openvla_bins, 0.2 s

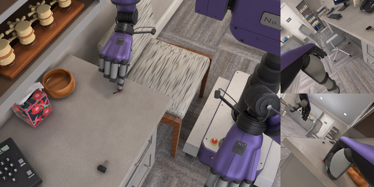R -96 -36 1506, -12 91 39, -18 37 -91, 0, tips 37 78 140, 30 85 218, 11 76 130, -18 70 116, -39 68 104. L 277 294 1158, 0 59 81, 47 -71 52, 168, tips 26 19 216, 37 -182 218, 7 -183 219, -22 -184 213, -49 -181 180. Camera 1214, 0 -59 -81

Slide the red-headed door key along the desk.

134 118 135 128 128 128 0 128 128 128 128 127 127 128 128 128 128 128 128 128 128 128 128 128 128 128 128 128 255 128 128 128 128 128 128 128 128 128 128 128 128 128 128 128
